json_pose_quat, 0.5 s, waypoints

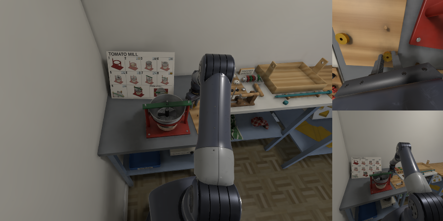R 610 -168 33, 0 0 -100, -34 94 0, 25. Base. Head -12 51. Camera 17 137 777, 61 -13 -78, -21 -98 0
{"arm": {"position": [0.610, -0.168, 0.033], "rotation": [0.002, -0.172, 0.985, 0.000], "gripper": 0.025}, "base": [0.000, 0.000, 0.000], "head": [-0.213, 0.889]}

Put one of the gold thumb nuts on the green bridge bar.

{"arm": {"position": [0.596, -0.156, 0.126], "rotation": [-0.002, -0.428, 0.904, 0.003], "gripper": 0.000}, "head": [-0.211, 0.889]}
